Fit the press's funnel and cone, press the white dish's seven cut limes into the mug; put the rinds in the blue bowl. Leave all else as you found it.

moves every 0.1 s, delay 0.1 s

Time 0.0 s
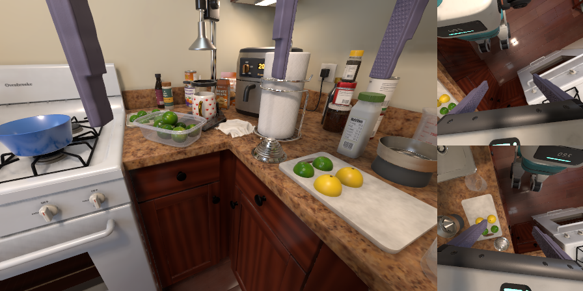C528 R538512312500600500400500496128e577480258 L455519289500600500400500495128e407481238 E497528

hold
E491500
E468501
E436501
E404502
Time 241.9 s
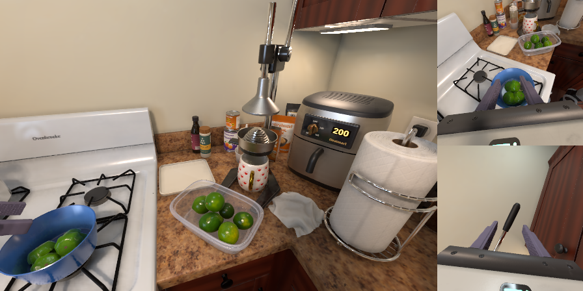C529 R556454380473469591596482522071e600538287 L408576308546567558578500437055e367540194 E500529

hold
hold
hold
hold
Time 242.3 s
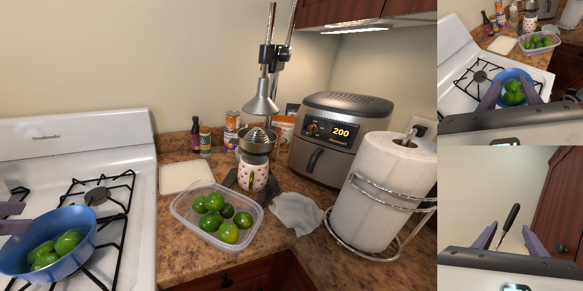C529 R556454380473469591596482522071e600538287 L408576308546567558578500437055e367540194 E500529

hold
hold
hold
hold
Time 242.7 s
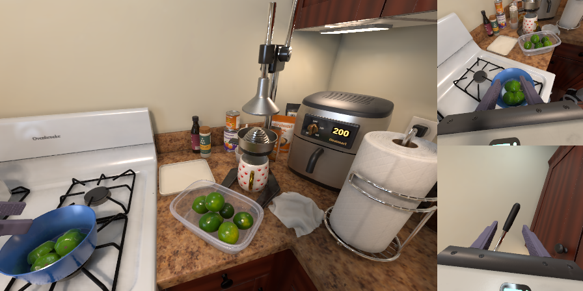C529 R556454380473469591596482522071e600538287 L408576308546567558578500437055e367540194 E500529

done
